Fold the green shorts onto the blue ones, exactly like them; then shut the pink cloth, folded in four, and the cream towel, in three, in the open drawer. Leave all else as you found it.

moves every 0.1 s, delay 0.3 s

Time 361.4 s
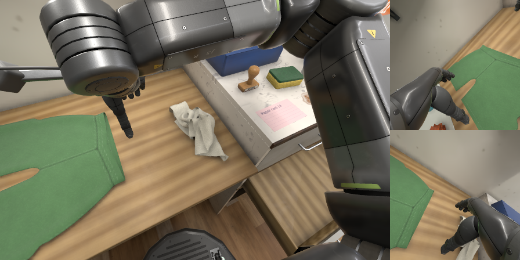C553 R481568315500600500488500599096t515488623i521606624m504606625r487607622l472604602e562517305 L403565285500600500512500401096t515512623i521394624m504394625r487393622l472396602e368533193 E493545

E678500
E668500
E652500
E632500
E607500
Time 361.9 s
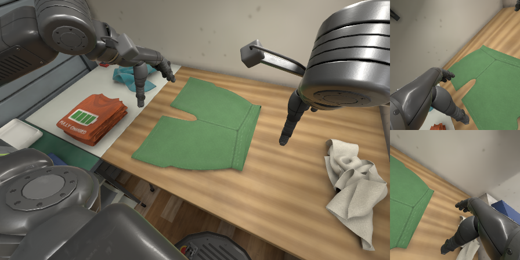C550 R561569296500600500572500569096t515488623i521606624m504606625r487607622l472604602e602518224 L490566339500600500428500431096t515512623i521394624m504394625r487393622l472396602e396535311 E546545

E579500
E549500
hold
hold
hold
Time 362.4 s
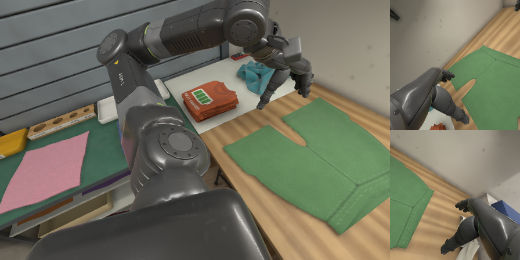C546 R589571253500600500598500521096t515488623i521606624m504606625r487607622l472604602e586520171 L552568328500600500402500479096t515512623i521394624m504394625r487393622l472396602e457536354 E578545

hold
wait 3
B498500506
B494500520
B488500537
B483499552
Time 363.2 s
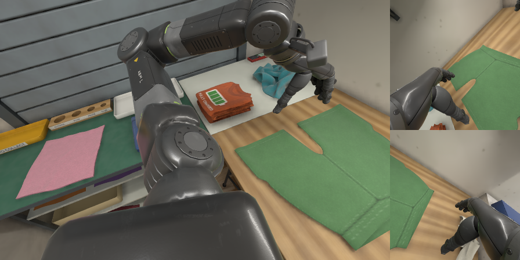C545 R590571250500600500598500517096t515488623i521606624m504606625r487607622l472604602e584520168 L555568326500600500402500483096t515512623i521394624m504394625r487393622l472396602e461537355 E580545

B479499562
B477498570
B476498573
B477498572
B479499567
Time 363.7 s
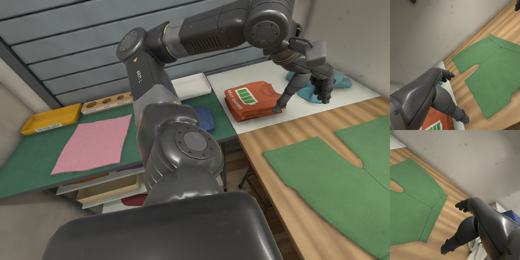C546 R590571250500600500598500518096t515488623i521606624m504606625r487607622l472604602e584520168 L555568326500600500402500483096t515512623i521394624m504394625r487393622l472396602e461536355 E580545

B482499557
B486500543
L501499499 B491500527
B496500512
hold
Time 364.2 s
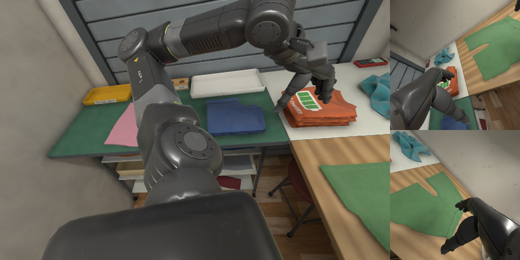C546 R590571250500600500598500517096t515488623i521606624m504606625r487607622l472604602e585520168 L555568326500600500402500483096t515512623i521394624m504394625r487393622l472396602e462537355 E580545

hold
hold
hold
hold
hold
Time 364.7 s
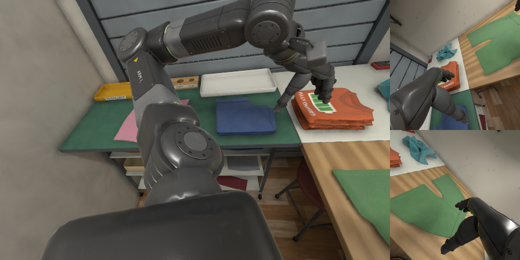C545 R590571250500600500598500517096t515488623i521606624m504606625r487607622l472604602e584520168 L555568326500600500402500483096t515512623i521394624m504394625r487393622l472396602e461537355 E580545

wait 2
E492501
E471502
E440504
E406506
E376508
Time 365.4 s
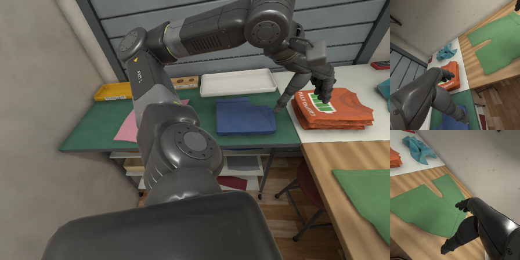C546 R589571253500600500598500520096t515488623i521606624m504606625r487607622l472604602e586520171 L552568328500600500402500480096t515512623i521394624m504394625r487393622l472396602e458536354 E578545

E354510
E342511
E343511
E353510
E374508
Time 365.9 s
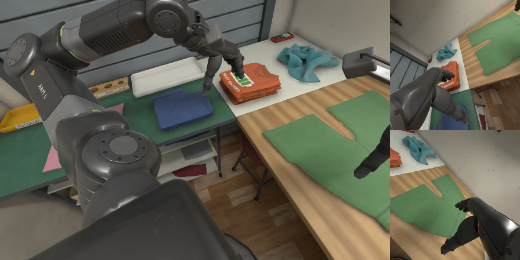C553 R557568300500600500568500573096t515488623i521606624m504606625r487607622l472604602e602517231 L483565339500600500432500427096t515512623i521394624m504394625r487393622l472396602e391533306 E543547

E405506
E441504
hold
hold
hold
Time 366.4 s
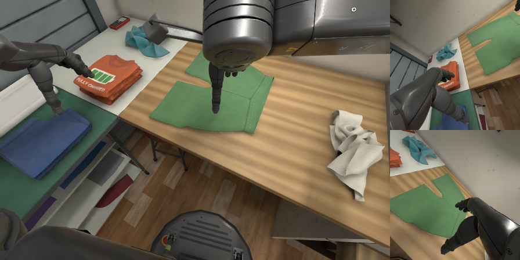C558 R506566319500600500515500599096t515488623i521606624m504606625r487607622l472604602e582515287 L423563311500600500485500401096t515512623i521394624m504394625r487393622l472396602e365531231 E509550

hold
hold
hold
R503499500t500502501i500498501m500498500r500498500l500499501 L504499501t500498501i500502501m500502500r500502500l500501501
R507500501500501500500t500507501i500493501m500492500r500492500l500495503 L508499504500501500500t500493501i500507501m500508500r500508500l500505503
R512501502500502500500t500511501i500489501m500488500r500488500l500492504 L514500508500502500500t500489501i500511501m500512500r500512500l500508504
